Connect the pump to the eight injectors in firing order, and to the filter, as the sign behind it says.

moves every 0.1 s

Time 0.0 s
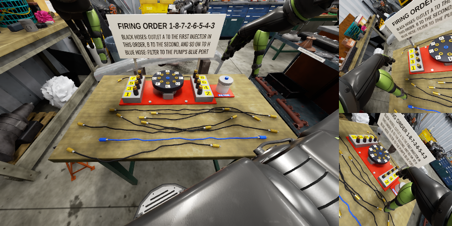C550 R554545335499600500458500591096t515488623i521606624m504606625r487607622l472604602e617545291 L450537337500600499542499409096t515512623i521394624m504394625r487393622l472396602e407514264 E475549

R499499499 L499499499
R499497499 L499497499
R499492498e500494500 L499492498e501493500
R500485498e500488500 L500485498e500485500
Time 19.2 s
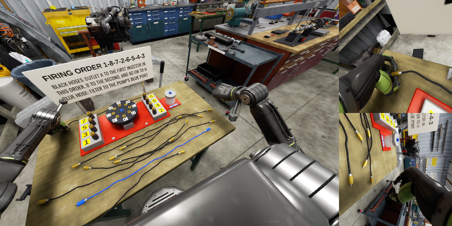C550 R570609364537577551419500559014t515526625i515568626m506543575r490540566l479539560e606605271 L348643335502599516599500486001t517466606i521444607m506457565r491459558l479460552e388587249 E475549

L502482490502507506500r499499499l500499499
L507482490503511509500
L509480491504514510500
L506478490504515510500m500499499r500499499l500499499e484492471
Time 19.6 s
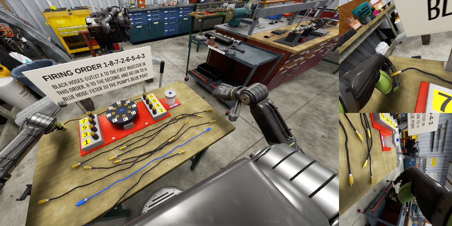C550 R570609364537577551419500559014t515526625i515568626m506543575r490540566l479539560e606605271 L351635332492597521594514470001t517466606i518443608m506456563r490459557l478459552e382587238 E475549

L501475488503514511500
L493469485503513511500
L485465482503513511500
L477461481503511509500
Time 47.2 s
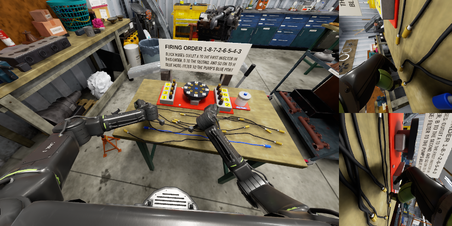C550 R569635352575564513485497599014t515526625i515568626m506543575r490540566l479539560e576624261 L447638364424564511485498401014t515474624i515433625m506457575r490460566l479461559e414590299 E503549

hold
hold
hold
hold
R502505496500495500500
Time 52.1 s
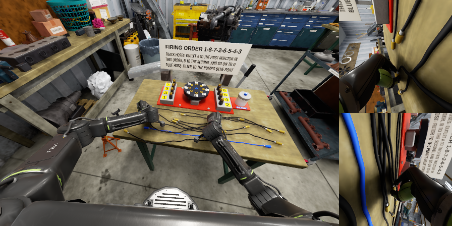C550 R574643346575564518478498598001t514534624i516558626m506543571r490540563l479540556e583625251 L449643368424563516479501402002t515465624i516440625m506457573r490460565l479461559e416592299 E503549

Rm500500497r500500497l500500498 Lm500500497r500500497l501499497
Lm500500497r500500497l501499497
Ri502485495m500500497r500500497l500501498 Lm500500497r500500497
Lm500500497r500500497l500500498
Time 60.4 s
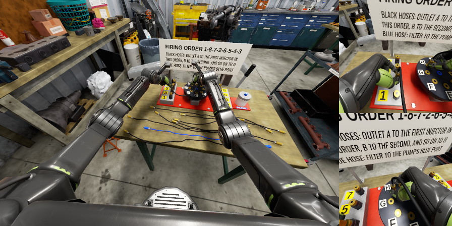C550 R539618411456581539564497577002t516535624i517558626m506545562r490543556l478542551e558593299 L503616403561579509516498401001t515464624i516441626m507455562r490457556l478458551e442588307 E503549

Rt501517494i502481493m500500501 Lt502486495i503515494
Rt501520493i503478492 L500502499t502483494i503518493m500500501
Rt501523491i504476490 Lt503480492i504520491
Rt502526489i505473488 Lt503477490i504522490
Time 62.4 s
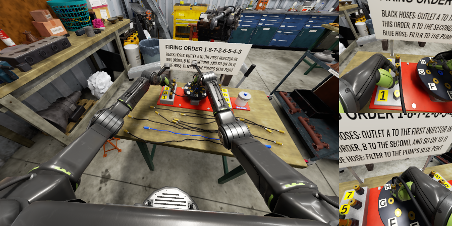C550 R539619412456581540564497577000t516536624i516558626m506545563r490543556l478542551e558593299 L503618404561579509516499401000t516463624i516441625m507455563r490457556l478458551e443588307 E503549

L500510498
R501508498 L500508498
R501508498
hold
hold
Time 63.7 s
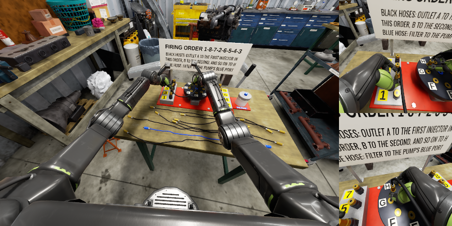C550 R538619411456581539564498577015t515525624i515567625m506544567r490540560l478540554e557593298 L503617403560579509516498401012t516472624i515434626m507456567r490459560l478461555e442588306 E503549

R500486498t500501500i500498500m500500505l501499504 L500487498i500501500m500500504r500499505l500500502
R501485498t500501500i500501500m500500505r500500502l501499504 L499485499t500506501i500495500m499499504l500499503
R506486496i500501500r500500502l500501503 L492483500t500507501i500494500m499500502
R512487494m500500502r500500502l500500502 L485481501t500506500m500500502r500500502
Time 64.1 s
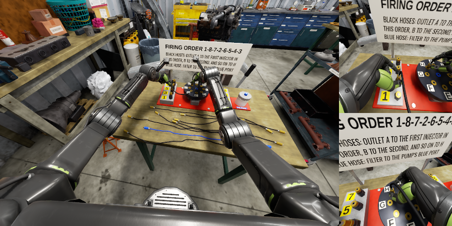C550 R540613410457581539564498577014t516526624i515568625m506543573r490541563l478539559e558592298 L501611403560579509516498401019t515477625i515429626m506456572r490459564l478460558e441587307 E503549

R519485490r500500502 L479476500m500500502l501500501e485489504
R524480488r500500502 L476471497m500500502r500501501
R531475485r500500502e528498497 L478465488r500501501
R535472483e539494495 L484461479l500501501
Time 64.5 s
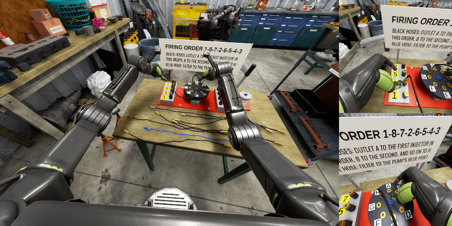C550 R552604405457581539564497577014t515526624i515568625m506543574r490540565l478539559e567594297 L492598401560579509517498401022t515478624i515428626m506456574r490460566l479460558e433583307 E503549

R538473480e538494494 L493463470
R536475478 L503468463
R534477476 L511474458
R531481473 L516480457
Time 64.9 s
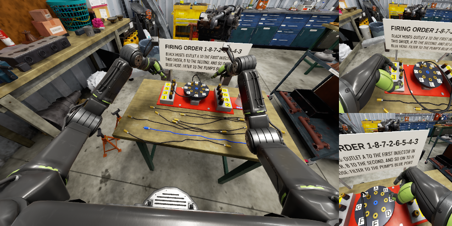C550 R568594397457581539564498576014t515526624i515568625m506543574r490541566l478539559e581593293 L493585385560579509517499401022t515478624i515428626m506456574r490460566l478461559e424584305 E503549

R529485470 L521488457
R526488468 L524495458
R521492470 L524499464
R516494474 L521501471
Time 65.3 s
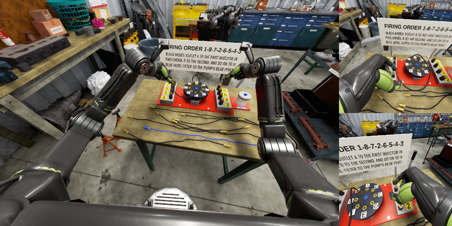C550 R578590384456581539565498576014t515526624i515568625m506543574r490541566l478539559e590597286 L503583369560579509517498401022t515478624i515428626m506456574r490460566l478461559e424588304 E503549

R511496480 L516502478
R508497484 L511502483
R505498488 L508502487
R504498490 L506501490
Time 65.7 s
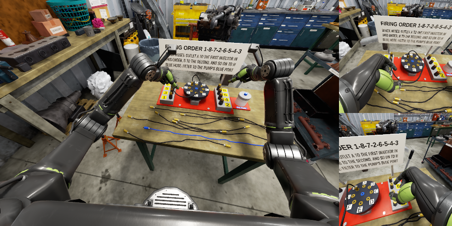C550 R582589378456581539564498576014t515526624i515568625m506543574r490541566l478539559e594599281 L508585363560579508516498401022t515478624i515428626m506456574r490460566l478461559e427590303 E503549

R502498494 L503500494
hold
L499499499
hold
hold
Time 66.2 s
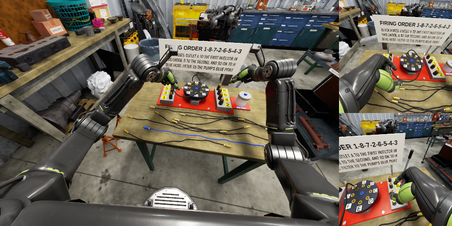C550 R583589377456581539564498576014t515526624i515568625m506543574r490541566l478539559e595599281 L509585362560579508516498401022t515478624i515428626m506456574r490460566l478461559e427591303 E503549

L499498499500499500500
L500499498501500501500
L503502498501502502500
L506504498501503504500
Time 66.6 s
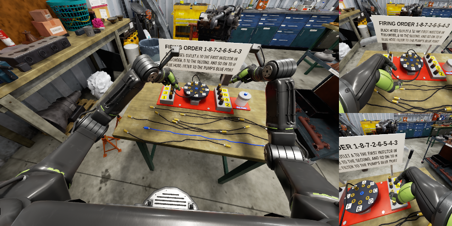C550 R583589377456581539564498576014t515526624i515568625m506543574r490541566l478539559e595599281 L510586362559581508515499401022t515478624i515428626m506456574r490460566l478461559e428590304 E503549

L508505498502504506500e504494504
L511507498503505508500
L514510497504506510500
L518513497504507511500
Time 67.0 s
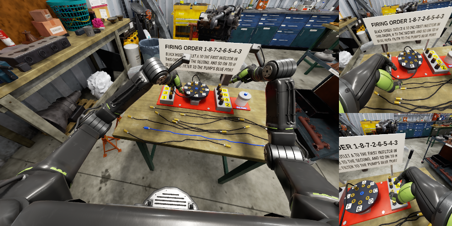C550 R583589377456581539564498576014t515526624i515568625m506543574r490541566l478539559e595599281 L515590361548587508507505400022t515478624i515428626m506456574r490460566l478461559e431588305 E503549

L521518497504508512500
L521522497504507511500
L518524499503505508500
L513523500t500496500i500506500
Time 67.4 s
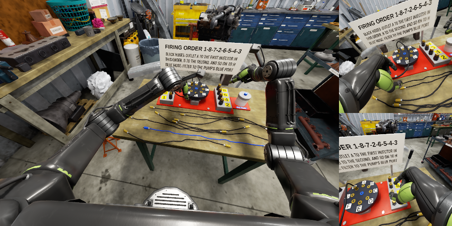C550 R582589377456581539564498576014t515526624i515568625m506543574r490541566l478539559e595599281 L523600361536593508496510401022t515478624i515428626m506456574r490460566l478461559e437588306 E503549

L508520500
L504515500t500496500i500506500
L502511500t500497500i500506500
L501506500500499499500t500497500i500506500
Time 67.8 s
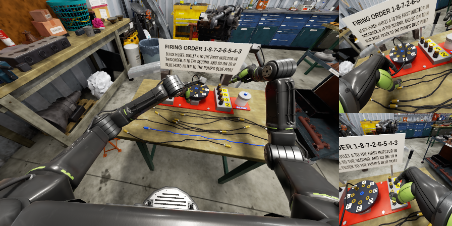C550 R582589377456581539564498576014t515526624i515568625m506543574r490541566l478539559e595599281 L525607361536593508496510401013t515474624i515435626m506456574r490460566l478461559e440591305 E503549

Lt499497500i500506500
Lt500496500i501506500
L499499499t500496500i501506500
Lt500496500i501506500
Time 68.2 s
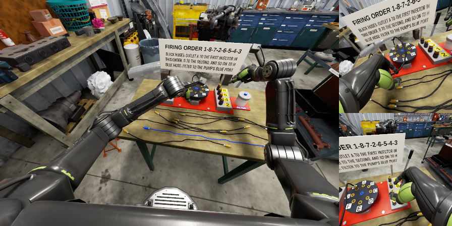C550 R582589377456581539564498576014t515526624i515568625m506543574r490541566l478539559e595599281 L526607361537593508497510401006t515470624i516441626m506456574r490460566l478461559e440592305 E503549

Lt500496500i500506499
Lt500496500i501506499
Lt500496500
L499496499501500500500t500496500
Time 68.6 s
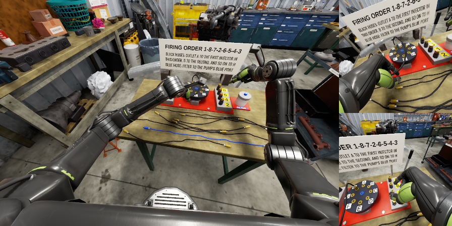C550 R582589377456581539564498576014t515526624i515568625m506543574r490541566l478539559e595599281 L526607361537593508497510401000t515465624i517449625m506456574r490460566l478461559e440592305 E503549

L498492500t500496500i500501500
L498487501502500499500t500496500e497492504
L497482503503500498500t500496500e497492504
L496474505504500497500t500495500i500503499e498492504
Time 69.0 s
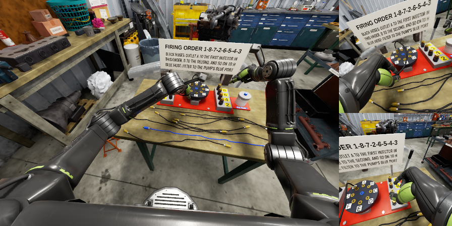C550 R582589377456581539564498576014t515526624i515568625m506543574r490541566l478539559e595599281 L525602362538592511497513401000t515462624i517449625m506456574r490460566l478461559e439590306 E503549

L495467508506499496500t500495500i500499500e498489505
L495462511507499496500t500494500
L494459515508499496500t500494499
L494461520508499496500t500494499
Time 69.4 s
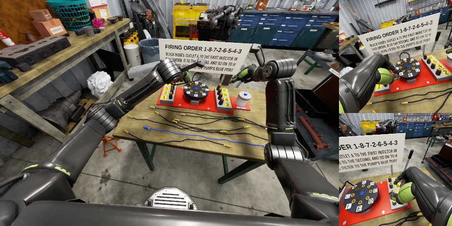C550 R582589377456581539564498576014t515526624i515568625m506543574r490541566l478539559e595599281 L524585369543588521500524403000t514457625i517446626m506456574r490460566l478461559e438584308 E503549

L495463525508499495500t501496498i501505498
L495467529508500495500t501492497i501510497m500500498r500500498l501499498
L494471533509499495500t502487495i502515495m500500497r500500497
L494475535509499495500m500500497l501499497
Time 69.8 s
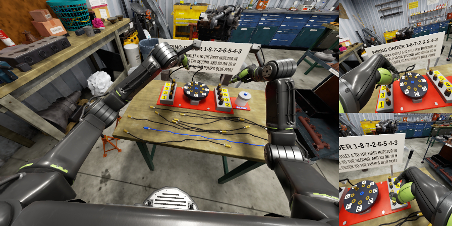C550 R582589377456581539564498576014t515526624i515568625m506543574r490541566l478539559e595599281 L522571384549581532503535407000t514457624i516447626m506456572r490460564l479460557e439578310 E503549

L495478537508499495500m500500497r500500497e505486504
L495482539508499495500m500500497r500500497l500500498
L494486541509499495500m500500497l500500498
L494493542509499495500m500500497r500500497l500500498
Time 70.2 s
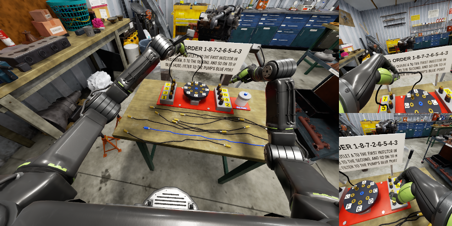C550 R582589377456581539564498576014t515526624i515568625m506543574r490541566l478539559e595599281 L520564402554573542506546411000t514457625i516448626m506456568r490460561l479460555e443573312 E503549

L494498542509499494500m500500497l500499498
L495502541508499495500m500500497r500499497l500499498
L496504536507499496500m500500497l500499498
L497505528506499496500t502489496i502511496m500500499r500500499l500500499
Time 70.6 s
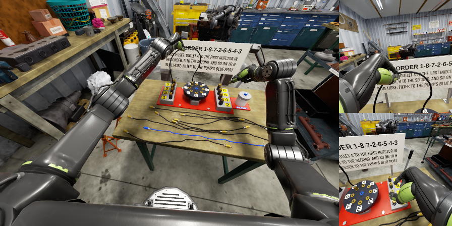C550 R582589377456581539564498576014t515526624i515568625m506543574r490541566l478539559e595599280 L519565419558565550510555417000t514457625i516448626m506456564r490459558l478459552e451568313 E503549

L498504520505499497500t501500498i500500498m500501503r500500502l501501502e520481500
L498502511503499498500t501513500i499488500m500500506r500501504l500501503e514482500
L496499504502499499500t501517500i499484500m500499507l500502506
Lt500516501i498485501m500500506
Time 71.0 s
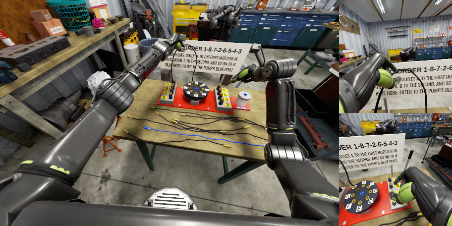C550 R582589377456581539564498576014t515526624i515568625m506543574r490541566l478539559e595599280 L518566425559561553512558419008t515469624i516436625m506456571r490460562l478461557e456562313 E503549

Li499492500m500501504r500500502l501501504
Lt500503500r500500502
Lm500500501r500500502
L499499496r500500502
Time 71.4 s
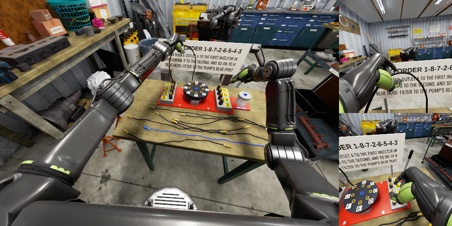C550 R582589377456581539564498576014t515526624i515568625m506543574r490541566l478539559e595599280 L518566425559561553513558419015t515475624i515432625m506457574r490460564l479461559e456562313 E503549

L498499495r500500502
hold
hold
hold
hold
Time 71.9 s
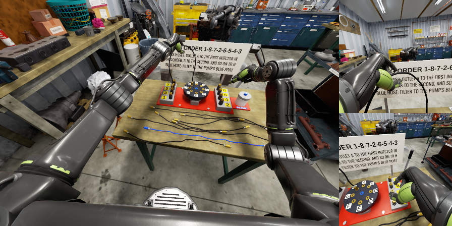C550 R582589377456581539564498576014t515526624i515568625m506543574r490541566l478539559e595599280 L518566424559561553513558419016t515475624i515431625m506456574r490460565l479461559e456563313 E503549

B498503500
B492511499
B483522498
B475532498
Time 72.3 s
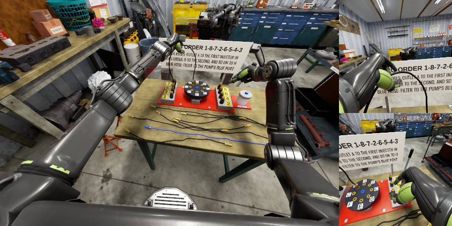C551 R581590376456581539564499576014t515526624i515568625m506543574r490541566l478539559e592599279 L517567424559562553512557419016t515475624i515431625m506456574r490460565l479461559e452563311 E503549

B468540498
B464546498
B462548497
L501500496 B464546497
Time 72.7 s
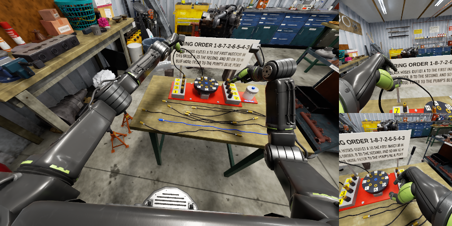C550 R582588376456581539564498577014t515526624i515568625m506543574r490541566l478539559e592599278 L517566424559561553513558419016t515475624i515431625m506456574r490460565l479461559e452563311 E503549

B468541497
B474534498
B481525498
B489515499
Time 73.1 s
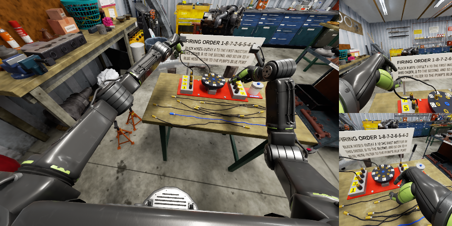C550 R583588378457581539564498576014t515526624i515568625m506543574r490541566l478539559e596599282 L519566425559561553513558419016t515475625i515431625m506456574r490460565l479461559e457563314 E503549

hold
hold
hold
hold
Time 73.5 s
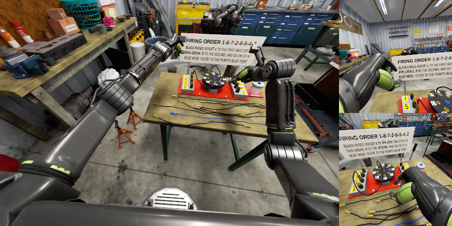C550 R582589377456581539564498576014t515526624i515568625m506543574r490541566l478539559e594599280 L518567424559561553512558419016t515475624i515431625m506456574r490460565l479461559e455563313 E503549

hold
hold
hold
hold
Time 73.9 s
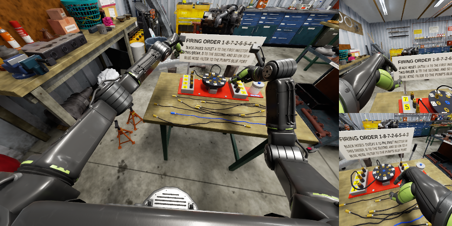C550 R582588377456581539564498576014t515526624i515568625m506543574r490541566l478539559e595599281 L518566424559561553513558419016t515475624i515431625m506456574r490460565l479461559e455563313 E503549

hold
hold
hold
hold
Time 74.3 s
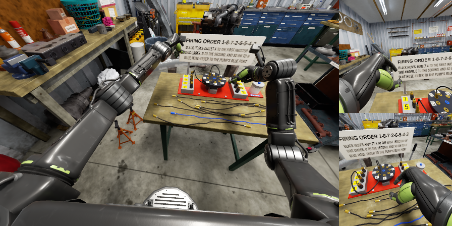C550 R582589377456581539564498576014t515526624i515568625m506543574r490541566l478539559e595599280 L518566424559561553512558419016t515475624i515431625m506456574r490460565l479461559e455563313 E503549

L497499497
hold
hold
hold
